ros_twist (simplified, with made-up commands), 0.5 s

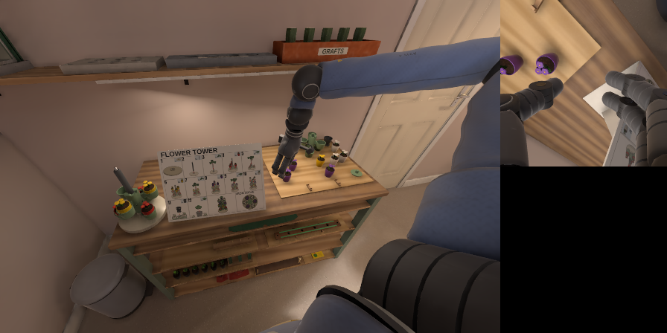R 586 -416 174, 16 -4 -99, -47 88 -11, 52, tips 0 -38 177, 15 37 178, -15 37 178. Base. Head -25 39. Camera 132 -44 647, 70 -32 -63, -42 -91 0

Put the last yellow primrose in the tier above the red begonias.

twist: {linear: {x: 0.060, y: -0.228, z: -0.048}, angular: {x: -0.01, y: -0.01, z: 0.05}}
gripper: {position: 0.052}
thumb: {thumb_x: 0.000, thumb_y: 0.000, thumb_z: 0.000}
index: {index_x: 0.000, index_y: 0.000, index_z: 0.000}
middle: {middle_x: 0.000, middle_y: 0.000, middle_z: 0.000}
cmd_vel: {linear: {x: 0.000, y: 0.000}, angular: {z: 0.000}}
head: {pan: 0.00, tilt: 0.00}
